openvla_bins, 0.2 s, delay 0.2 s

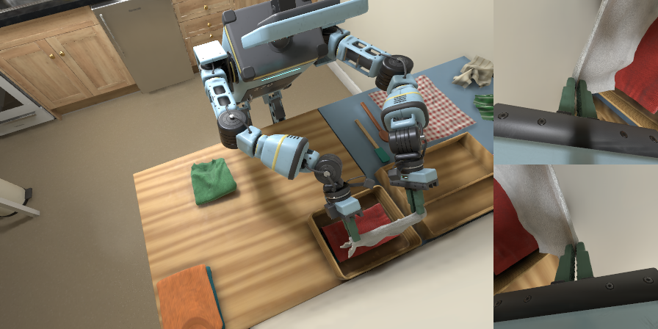R 303 201 656, 39 91 13, 7 11 -99, 5. L 502 131 684, 26 96 12, -29 -4 96, 6. Base. Camera 1704, -5 -47 -88

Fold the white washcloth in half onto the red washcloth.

132 144 137 123 130 128 16 132 144 138 121 130 126 17 128 128 128
